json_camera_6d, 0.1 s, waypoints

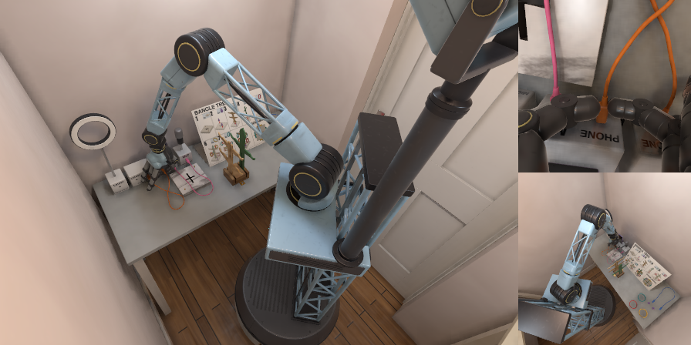R -465 2 1384, -12 60 79, -70 51 -50, 7, tips 0 -17 157, 30 103 174, 0 13 159, -30 98 175. Camera 1902, 7 -66 -74
{"arm": {"position": [-0.465, 0.002, 1.384], "rotation": [0.701, 0.616, -0.361, -0.703, 0.510, -0.496], "gripper": 0.007, "thumb": [0.000, -0.017, 0.157], "index": [0.030, 0.103, 0.174], "middle": [0.000, 0.013, 0.159], "ring": [-0.030, 0.098, 0.175]}}

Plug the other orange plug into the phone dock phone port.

{"arm": {"position": [-0.469, -0.001, 1.388], "rotation": [0.703, 0.615, -0.357, -0.700, 0.508, -0.502], "gripper": 0.000, "thumb": [0.000, -0.006, 0.151], "index": [0.030, 0.108, 0.170], "middle": [0.000, -0.005, 0.147], "ring": [-0.030, 0.098, 0.176]}}
